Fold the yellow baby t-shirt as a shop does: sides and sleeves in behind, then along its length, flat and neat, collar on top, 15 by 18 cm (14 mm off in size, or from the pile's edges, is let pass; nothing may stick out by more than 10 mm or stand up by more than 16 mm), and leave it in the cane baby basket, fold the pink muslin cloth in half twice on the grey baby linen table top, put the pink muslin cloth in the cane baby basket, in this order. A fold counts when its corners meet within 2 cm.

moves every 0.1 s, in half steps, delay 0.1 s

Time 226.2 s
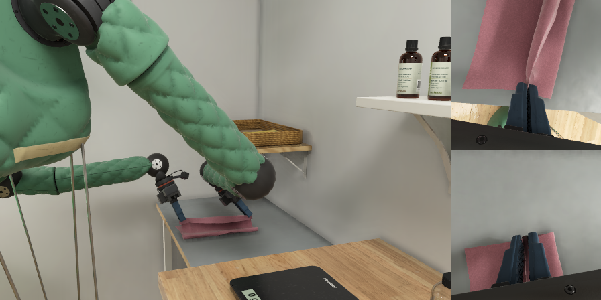C511 R523632606564576491530465411008e516563489 L462631591543588479530464411002e316587569

R494518510491504508500 L495522512492502502500
R496516505491504508500 L498520508494500501500
R497512502494504506500 L497516504496500500500
hold
hold
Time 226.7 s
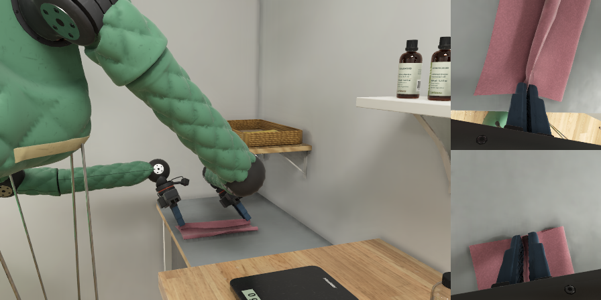C511 R522636609559579482529459413008e510563496 L461637594542587473529459413002e318587570

hold
hold
L501498497
R503498496 L503498496
L503496496
hold
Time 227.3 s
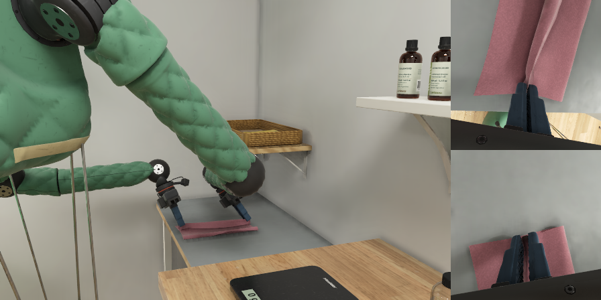C511 R522636609559579483529459413008e510563496 L462637594542587473529459413002e318587570

R501496497
hold
hold
R500500500498500501500 L500500500498500501500
R499502503497500499500 L499502503497500499500
R498502505497500499500 L497504506497500499500
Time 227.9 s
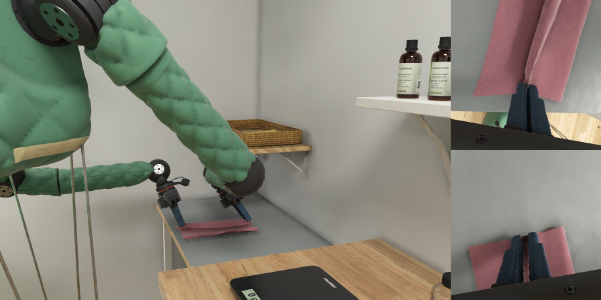C511 R523637609559579482529459414008e510563496 L462637594542587473529459414002e318587570

R497502506497500499500 L497506506497500499500
R498502505497500499500 L497504506497500499500
R498502505497500499515 L497502504497500499518
R499498503499500498512 L499498503
R500492500500500500532 L500494500500500500538
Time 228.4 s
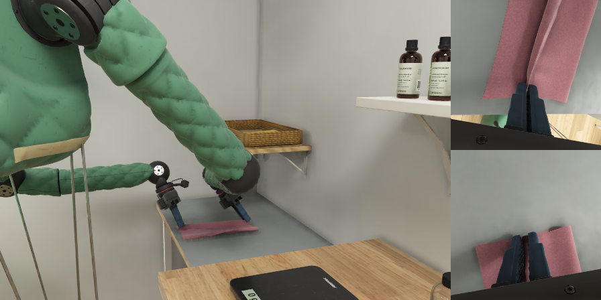C511 R522638611559578480528456415010e507562500 L461638596543586471529456415012e318586570

R499490498 L500490500500500500500
R500488500500500500526e498490517 L498492501500500500511
R499490503 L499490503
R498490505 L496490505
R497488506 L497488506
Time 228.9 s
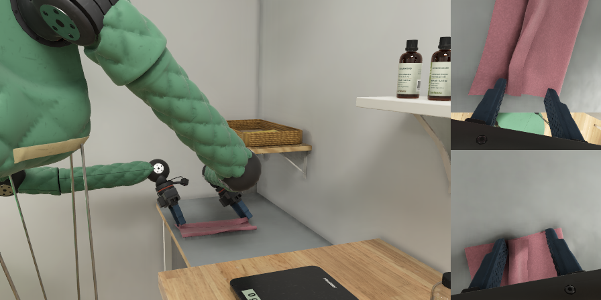C511 R522636612560578480528456415050e508561501 L461636597543585470529456415050e318586571

R496488505 L496488505
R497488502504498500500 L497486502503500501500
R497486502508498502500 L497484502507500501500
R497482502513500502500 L497482502513500502500
R494480506515500503500 L496482505515500503500
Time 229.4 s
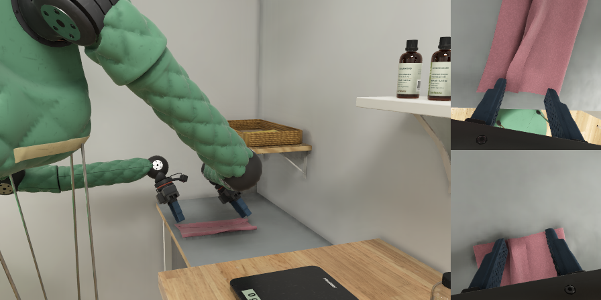C511 R521634614559579483529459414050e509561501 L460634599543586473529459414050e317585572

R493480504514498501500 L494480506515498503500
R493480504514498501500 L492480507514498501500
R493482504513500502500 L493484504513498502500
R496484505511500503500 L495486503510500501500
L498490501505500502500
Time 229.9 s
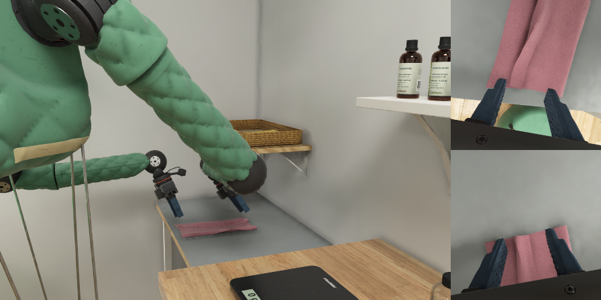C511 R519629615558581493530470409050e511562497 L458630601541590484531470410050e314584574

hold
hold
hold
R501496497502500499500
hold
L500498496
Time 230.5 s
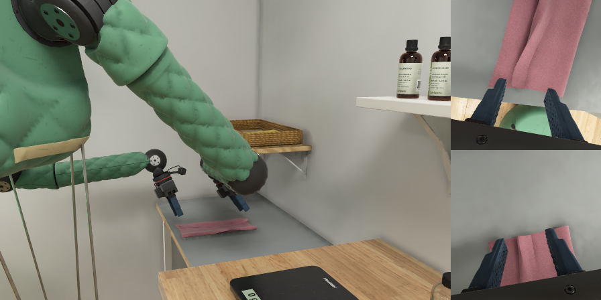C511 R519629616558581494530472409050e512562496 L458629601541590486531472409050e314583574

hold
hold
L501496497
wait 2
R497502495507500505500 L508502498511500499500
R493508492513500511500 L514508501520498498500
R493512488516502512500 L518512499522498499500
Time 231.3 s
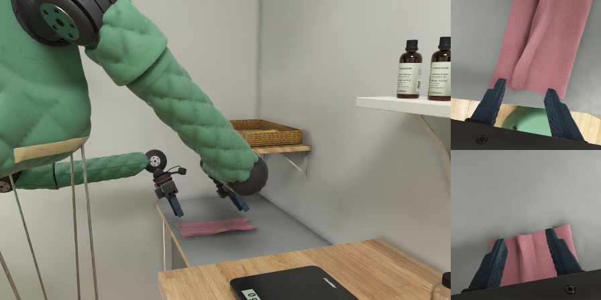C511 R519629616556583497531476408050e512562495 L459630601541590490530476408050e314584574

R492512491516502512500 L517510502521498500500
R493512492515500510500 L515512503520498498500
R494514494514500508500e503506485 L512512505517498497500
R493512495511500508500 L510512501515500498500
R494510497511500508500 L510512501512500498500
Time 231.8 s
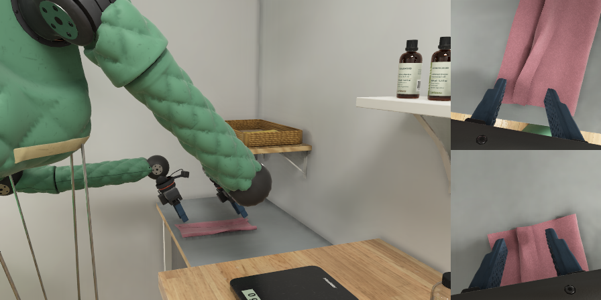C511 R517633614549587508532491406050e513566487 L463633602543590505532491406050e316586571

R494514494508500507500 L510514501511500499500
R496518493507500505500 L510514501510500497500
R495518496505500504500 L510514501508500498500
R495518496505500504500 L507514501506500499500
R496512497504500503500 L505510502506500499500
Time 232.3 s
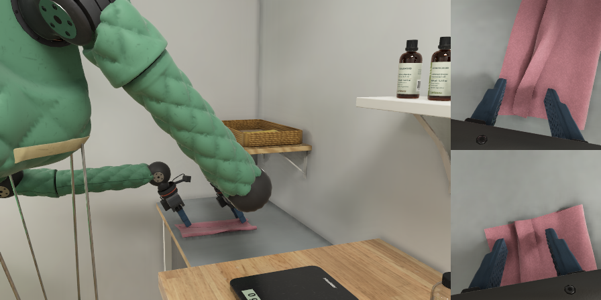C511 R515638613544589513532498405050e513568483 L465638603544589513532498405050e317587569

R499506498 L501504502
R497500504 L497500504
R495498507 L496498509
R493496513 L495498512
R494496517 L494496515
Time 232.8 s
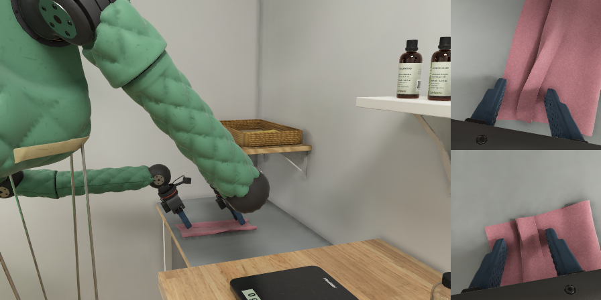C511 R515640615543589514532499405050e511569483 L465639605545588515532500405050e317587569

R492496518 L493496516
R492496518 L494496517
R494496517 L494498515
R493496520 L494498515
R493498520 L493498516
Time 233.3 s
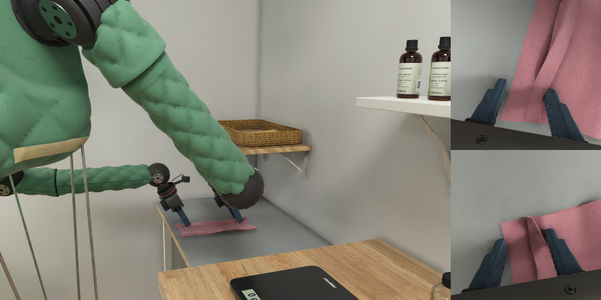C511 R513640620544589514532499405050e509569488 L464639609545588515532500405050e316586571

R491496521 L494496517
R491496521 L494496517
R491496521 L493496516
R492496518e486488533 L493498516
R495496516 L494498515
